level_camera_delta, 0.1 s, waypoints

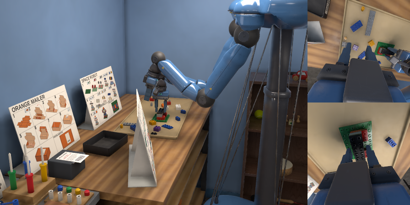R 45 641 2017, 0 100 0, 98 0 -20, 43. L -32 499 1808, -25 96 13, 17 -9 98, 44. Base. Camera 706, 0 28 96, 100 0 0

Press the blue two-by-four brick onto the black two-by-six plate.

R501486502500500500500 L494512501498502498500 B501499500
